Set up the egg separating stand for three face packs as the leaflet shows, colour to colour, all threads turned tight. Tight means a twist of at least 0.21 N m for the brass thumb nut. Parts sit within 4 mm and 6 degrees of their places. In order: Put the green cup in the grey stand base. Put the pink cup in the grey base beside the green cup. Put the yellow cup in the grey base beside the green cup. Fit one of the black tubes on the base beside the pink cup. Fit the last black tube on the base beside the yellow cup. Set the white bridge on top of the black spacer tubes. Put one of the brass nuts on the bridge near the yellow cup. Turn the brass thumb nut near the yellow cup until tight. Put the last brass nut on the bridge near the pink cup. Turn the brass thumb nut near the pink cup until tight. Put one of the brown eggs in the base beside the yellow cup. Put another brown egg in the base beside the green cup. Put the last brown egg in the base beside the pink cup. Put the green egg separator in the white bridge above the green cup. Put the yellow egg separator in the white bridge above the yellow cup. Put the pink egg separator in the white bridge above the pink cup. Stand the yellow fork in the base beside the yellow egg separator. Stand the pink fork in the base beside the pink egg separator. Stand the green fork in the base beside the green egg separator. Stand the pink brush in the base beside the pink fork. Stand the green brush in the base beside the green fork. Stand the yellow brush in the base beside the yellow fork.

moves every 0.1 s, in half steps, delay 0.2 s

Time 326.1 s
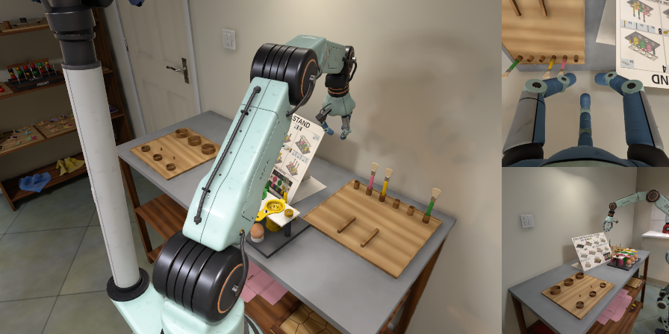C534 R568623487519596520474485595034t500475646i522513647m478513647e514549400

R583570509502500496500
R583568509504500496500
R579566508
R571558506504500498500
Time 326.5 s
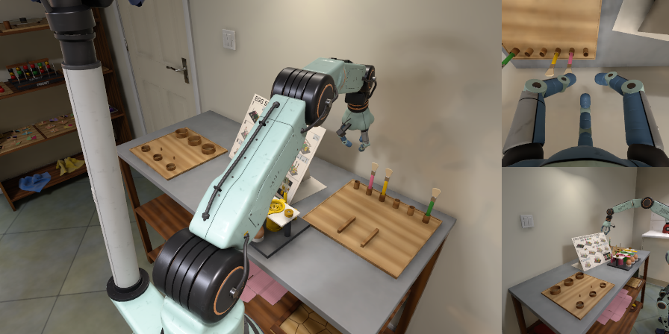C534 R585636489521595522473484595034t500475646i522513647m478513647e524563405

R553544506
R533526505
R514512503502500498500
hold
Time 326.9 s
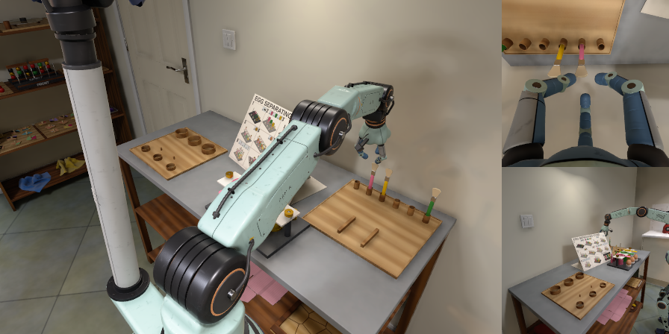C534 R600649490522595523473483595034t500475646i522513647m478513647e533581408

hold
R500500500
R500502500
R500512498
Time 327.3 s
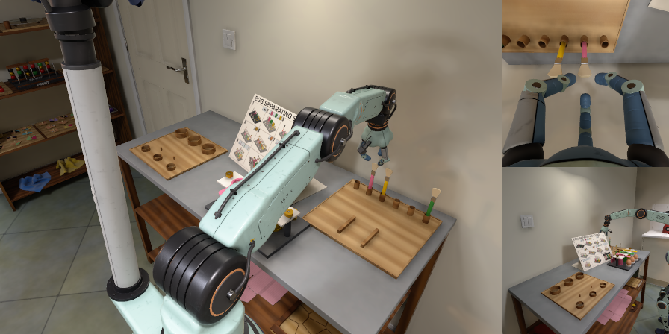C534 R602650491523594524473482595034t500475646i522513647m478513647e534584408

R500524498500500498500
R500544498
R500560498
R500570500
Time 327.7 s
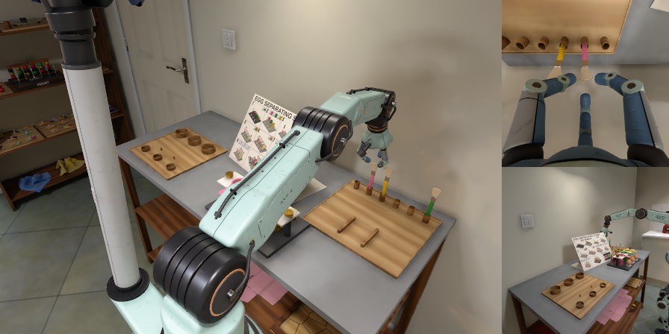C534 R602653490523594524473482595034t500475646i522513647m478513647e534583408

R500566500
R500552500
R500534500
R500516500
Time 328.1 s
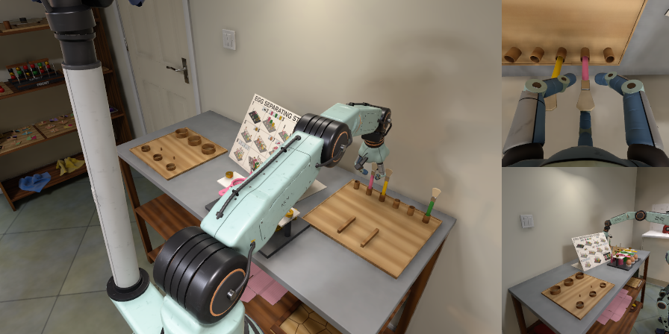C534 R602666490523594524473483595034t500475646i522513647m478513647e534589409

hold
hold
Rt500504500i495497500m504498500
hold
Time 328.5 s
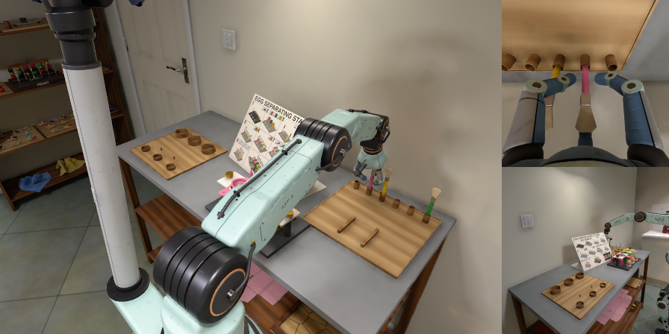C534 R602671490524594524473482595034t500475646i522513647m478513647e535591410

Rt500504500i495497500m504498500
Rt500504500i495497500m504497500
Rt500504500i495497500m504497500
Rt500504500i495497500m504497500
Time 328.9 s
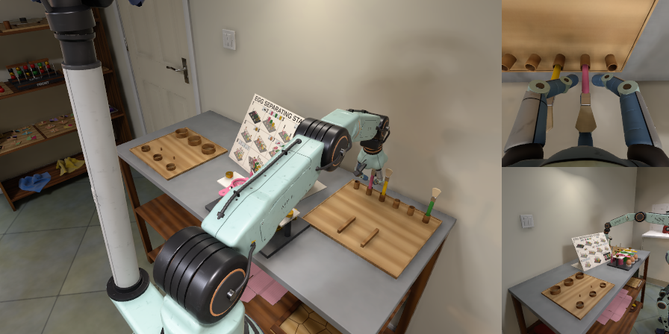C534 R602671490524594524473482595025t500479646i517510647m482511647e535591410

Rt500504501i495497500m505498500
Rt500504501i495497500m505498500
Rt500505500i495497500m505498500
Rt500506500i495497500m505497500
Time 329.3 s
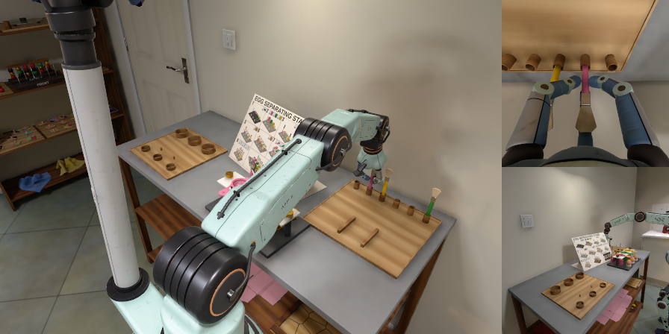C534 R602671490523594524473482595013t500484647i511507647m487508647e535591410

Rt500503498i496498498m503498498
Rt500506497i492495495m507495495
Rt500509494i488493491m512493492
hold
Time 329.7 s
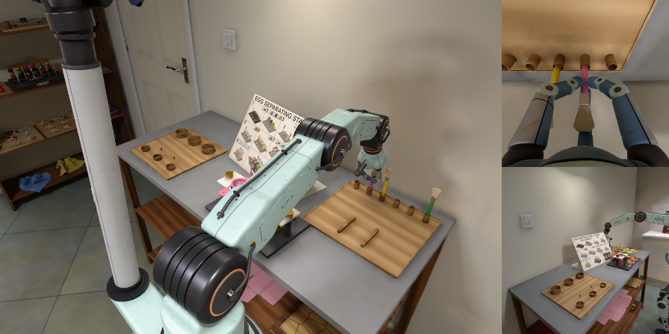C534 R602671490523594524473482595009t500487647i509506648m488507648e535591410

Ri489493493
hold
hold
R500488500
R500474500
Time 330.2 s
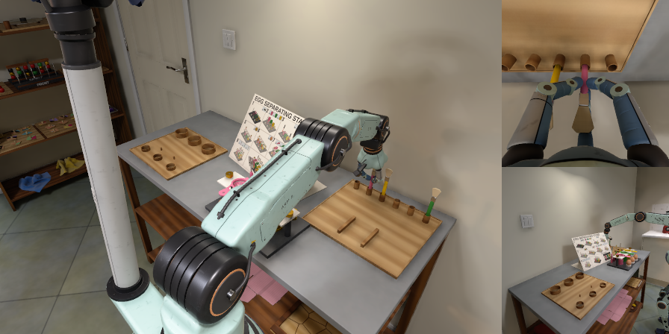C534 R602671490523594524473483595007t500487646i508505646m489506646e535591410

R500456500
R500444498
R499440488
R498444472
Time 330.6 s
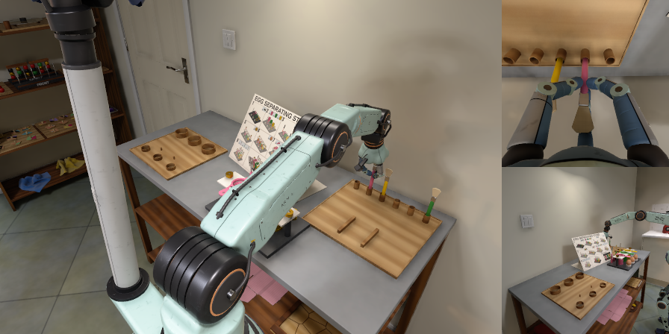C534 R602664490524594524473482595007t500487646i508505646m489506646e534588409

R492454450498500502500
R480466431
R463472421498500502500
R449472418498502502500
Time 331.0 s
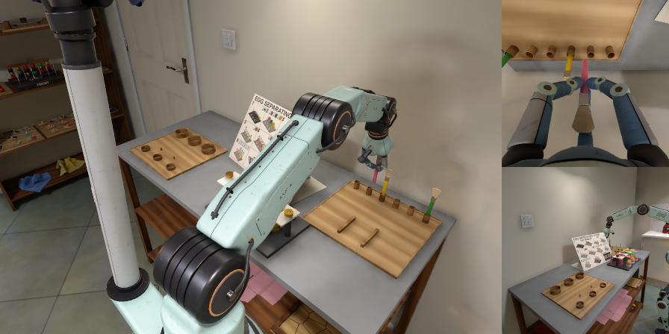C534 R601654482523594524473483595007t500487646i508505646m490506646e533574405

R435472421496502504500
R428472430
R419472440496500504500
R412472449
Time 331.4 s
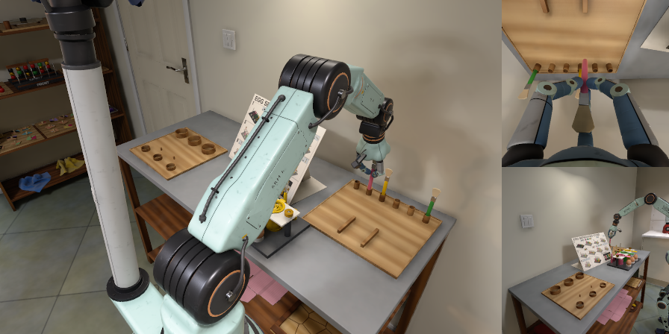C534 R589647465522595523474483595007t500487646i508505646m490506646e526552394

R406474460496500504500
R403472468
R400472478496500504500i490492493m511495494
R399472486
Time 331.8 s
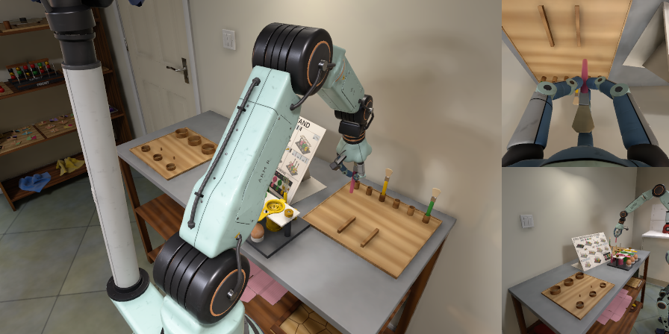C534 R570641455520595522474484595007t500487646i508505646m490506646e514537384

R397472496496502504500
R398472504
R399472512
R401472520498500504500
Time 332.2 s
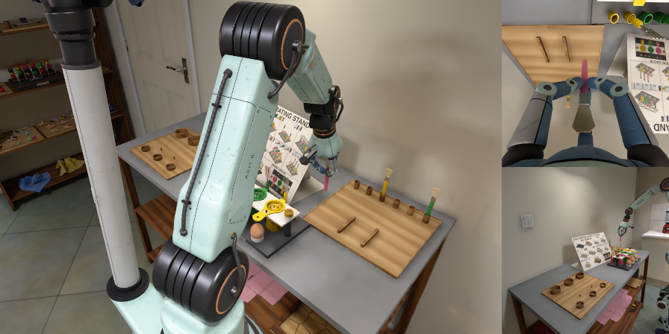C534 R549635452519596520475485596007t500487646i509505646m490506646e503528377

R402474528496500504500
R405476536
R408484548498500504500
R413492559498500504500t500509496m510494495
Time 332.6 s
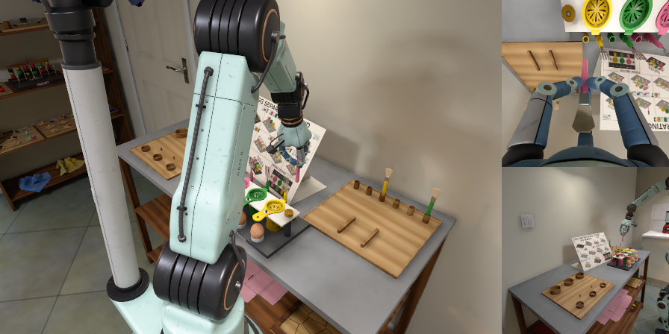C534 R527630456518597519476486596007t500487646i509505646m490506646e494524374

R424500571498500504500
R432502578
R448502577498500504500
R464506571
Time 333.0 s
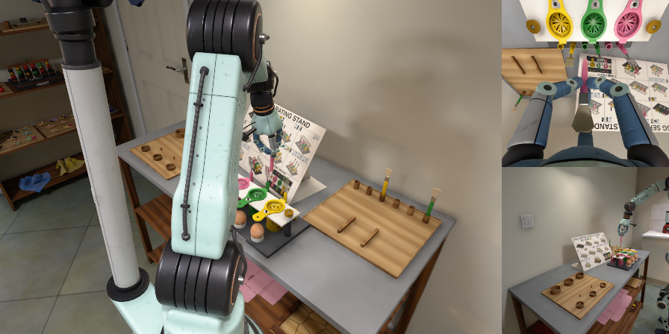C534 R509628469516597517476487596007t500487647i509505646m490506646e489527381

R480520552
R491538533
R496564520
R497584518
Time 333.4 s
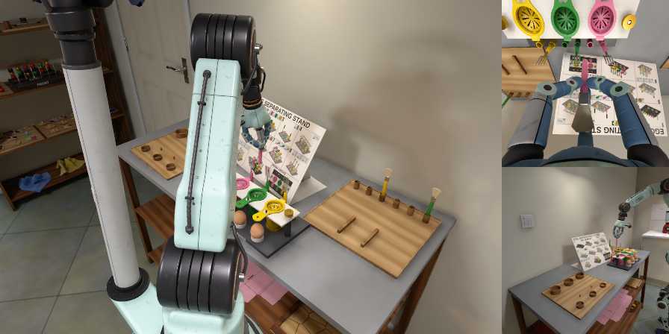C534 R502631483514598516477487596007t500487647i509505646m490506646e487533393

R499592516
R499584514
R499562510
R498538506
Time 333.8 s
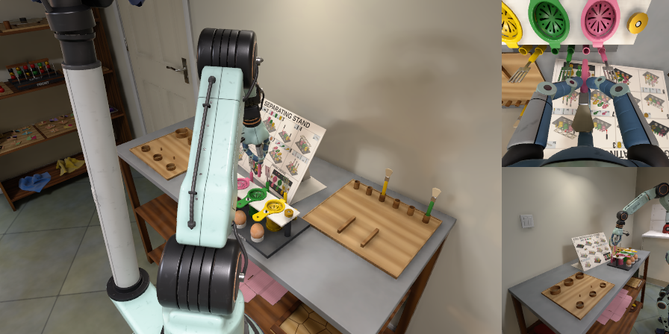C534 R501649487514598516477487596007t500487647i509505646m490506646e487541402

R500516502
hold
hold
hold
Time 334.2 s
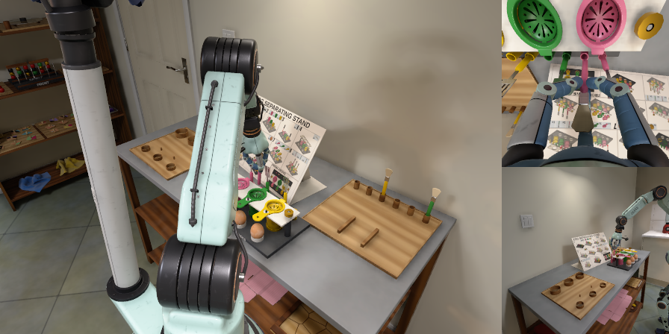C534 R501656488514598517477487596007t500487647i509505646m490506646e488545406

R500508500498502500500
R500518502496502500500
R500522504496500498500
R500522502
R498522500
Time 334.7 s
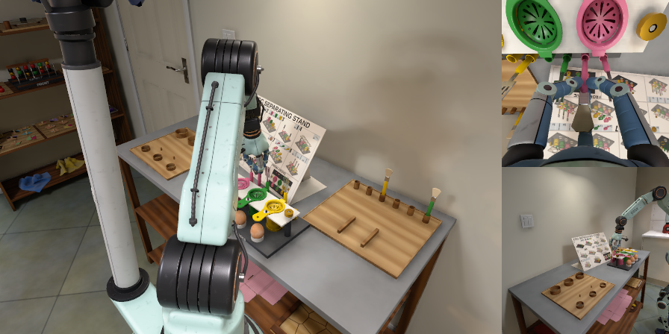C534 R501658488514598515477488597007t500487647i509505646m490506646e488547408

R500524500m509494495
R500532500498500500500
R500538498
R500532500
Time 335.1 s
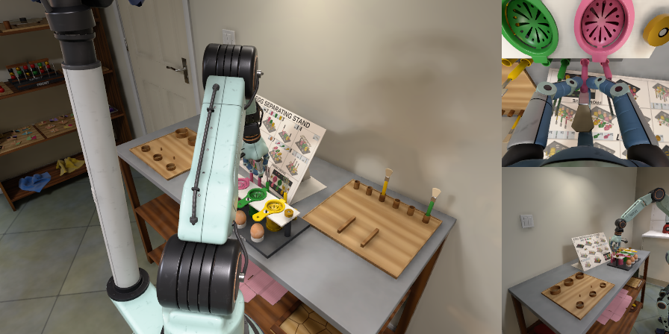C534 R501663488515598514477489597007t500487647i509505646m490506646e488550410

R500520500
R500510500
hold
hold
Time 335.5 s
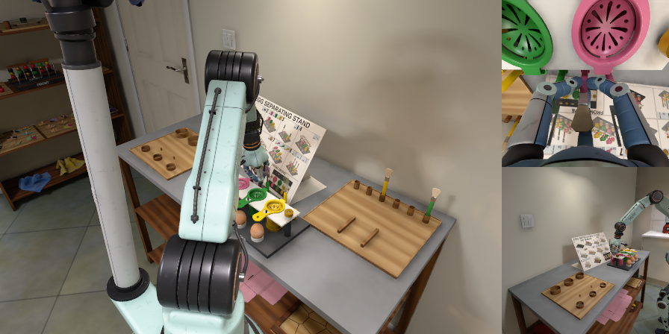C534 R501669488515598513477490597007t500487647i509505646m490506646e488553413

Rt500505498i494497497m505497498
Rt500499500i499500500m501500500
Rt500498500i502501500m498501500
Rt500496500i504502500m496502500
Rt500494500i508504500m494503500
R500500500i507504500m495503500
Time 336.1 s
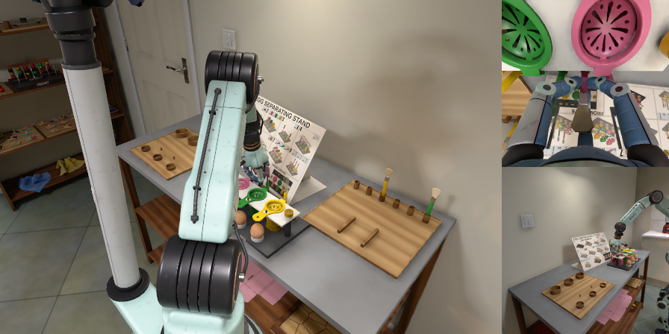C534 R501670488515598513477490597010t500485647i509506647m489507647e488553413

Rt500498500m497502500
Ri502501500
hold
hold
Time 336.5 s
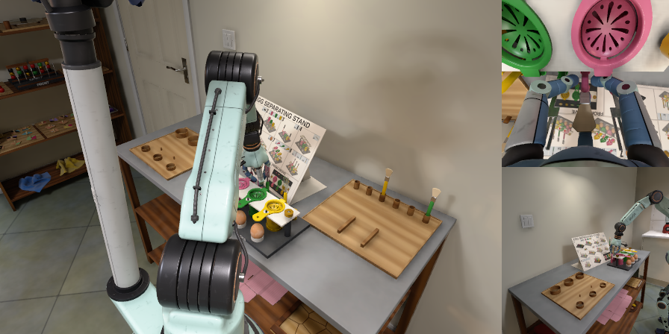C534 R501670488515598513477490597023t500480647i516509646m483509646e488553413

hold
hold
hold
hold
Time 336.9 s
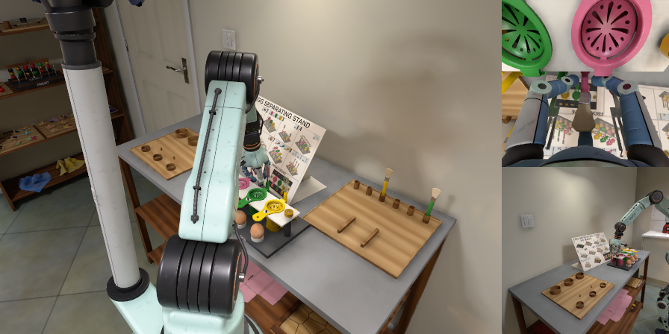C534 R501670488515598513477490597023t500480647i517510647m483510647e488553413

hold
R500486500t500496500i504502500m496502500
R500470500t500495500i504503500
R500454500m496502500
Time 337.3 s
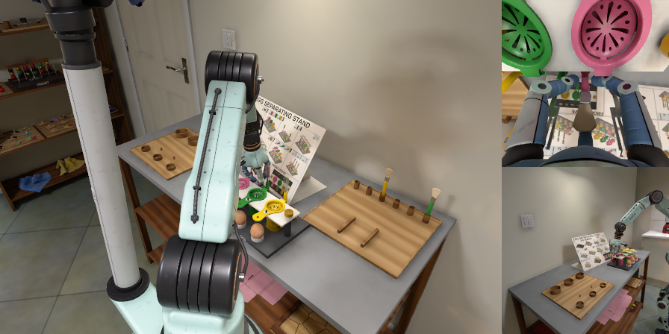C534 R501670488515598513477490597023t500480647i517510647m483510647e488553413

R500444500
R500436500
R500436500i501500500m499501500
R500442496
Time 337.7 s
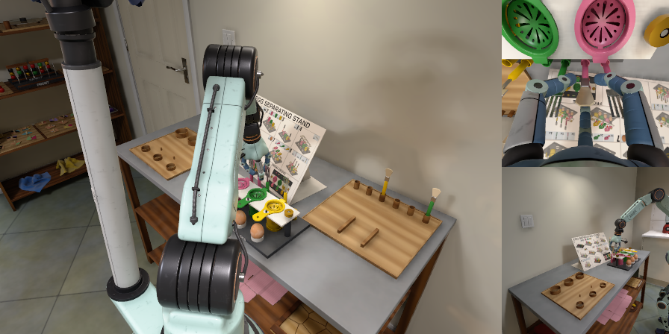C534 R501661488515598514477490597032t500475647i521512647m479512647e487549409

R503446490
R516452477
R531456467502500498500
R545470464
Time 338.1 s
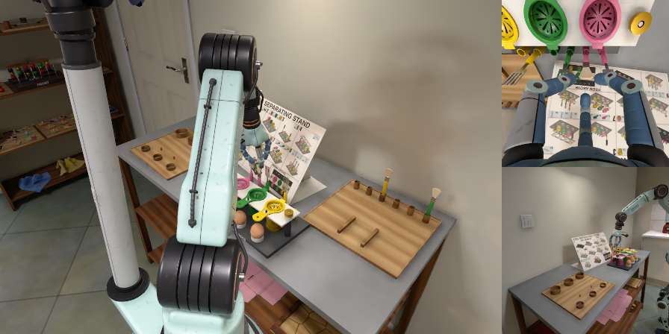C534 R501648487515598514477490597033t500475647i521512647m478513647e487543404

R557484465
R575496462502500498500
R591500458
R599502458502498498500
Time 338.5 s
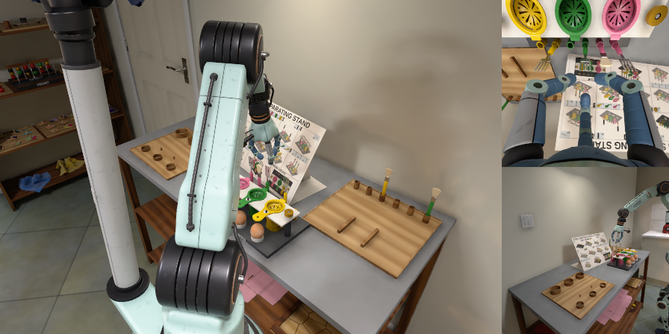C534 R510641480516598515477489597033t500475647i521512647m478513647e490537396

R601506460502498498500
R601506462502500496500
R603506463
R604506465502500498500
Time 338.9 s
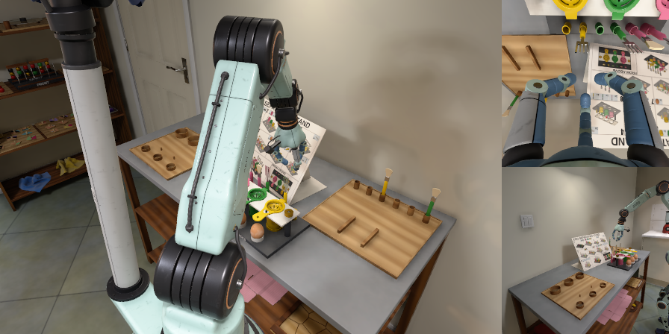C534 R531641471517597517476488596034t500475647i521512647m478513647e498534391

R604508467504500496500
R604508469
R604506471502500496500
R606508473
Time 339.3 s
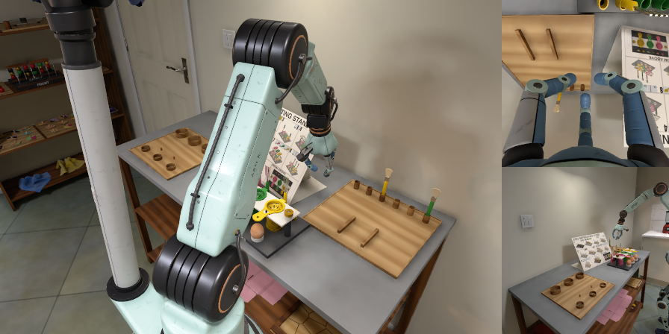C534 R554643464519597518475487596034t500475647i521512647m478513647e507536388

R604508473504500498500
R604508475504500496500
R606508475
R606508477502500496500
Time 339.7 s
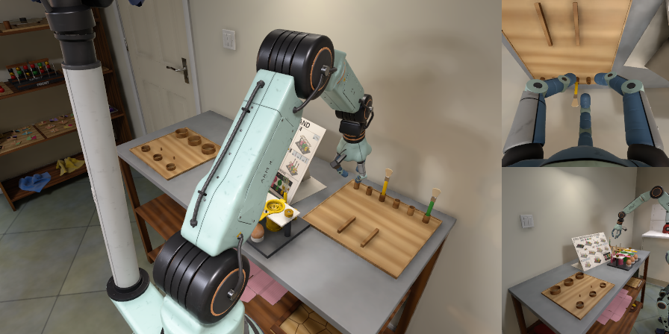C534 R577644458520596520475485596034t500475647i521512647m478513647e517540387

R607510481504500496500
R607510483
R607510483502500498500
R607510487504500496500
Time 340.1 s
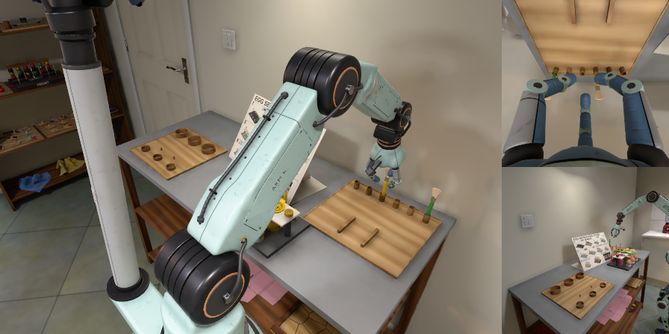C534 R600646453522595522474484595034t500475647i521512647m478513647e529548387

R608512491
R600512500504500496500
R591512507
R565508515
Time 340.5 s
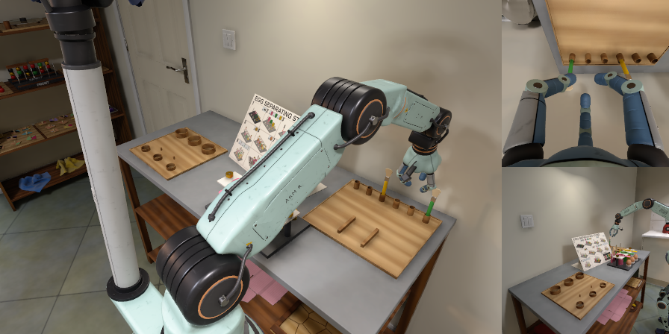C534 R623648450524594523474483595034t500475647i521512647m478513647e542563387

R540506517502500498500
hold
R504500504
hold
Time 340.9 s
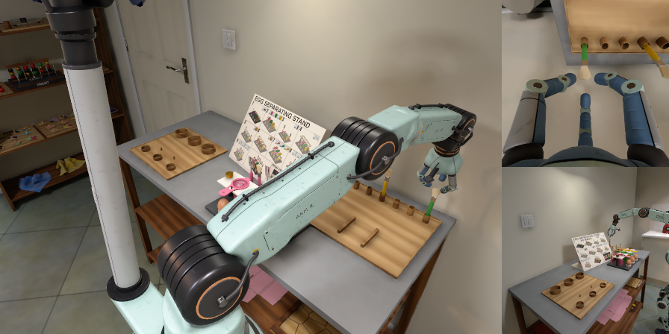C534 R638650453524594524474483595034t500475647i521512647m478513647e551583389

hold
R500510500500498498500
R500524500
R500544500
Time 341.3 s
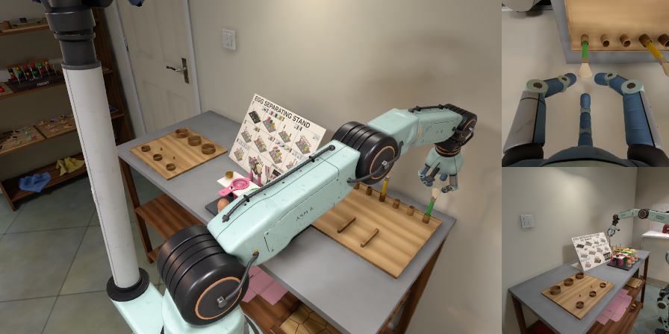C534 R638650453525594524474482595034t500475647i521512647m478513647e551584389

R500562500
R500568500
R500566500
R500552500
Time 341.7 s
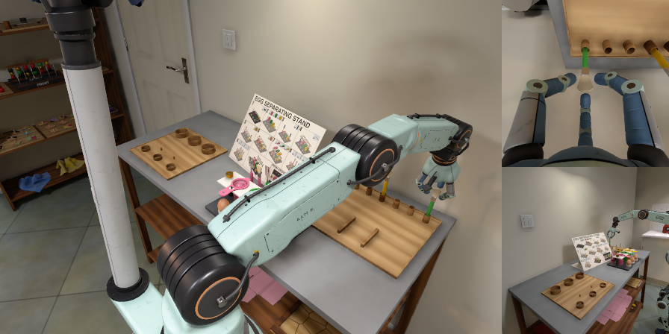C534 R638659453525594525473483595034t500475647i521512647m478513647e552587390

R500532500
R500516500
hold
hold
